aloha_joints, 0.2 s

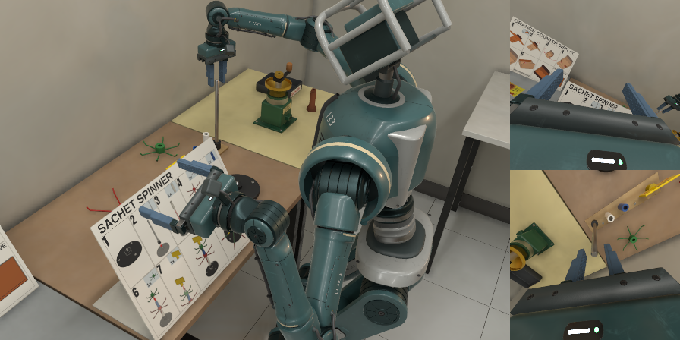R joints 99 42 -87 72 -86 101 -121, 553 -289 258, 0 0 -100, 47 88 0, 34. L joints -8 39 70 141 -96 74 15, 338 416 404, 98 -16 -7, -13 -95 29, 110. Torso joints 371. Base. Camera -59 1085 1004, 26 -77 -58, -93 -36 5
[-0.133, 0.682, 1.230, 2.461, -1.675, 1.296, 0.266, 1.00, 1.733, 0.737, -1.511, 1.264, -1.507, 1.765, -2.120, 0.31, 0.371, 0.000, 0.000, 0.000]

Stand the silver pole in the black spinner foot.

[-0.133, 0.682, 1.230, 2.461, -1.675, 1.296, 0.266, 1.00, 1.696, 0.752, -1.518, 1.288, -1.521, 1.726, -2.115, 0.31, 0.371, 0.000, 0.000, 0.000]
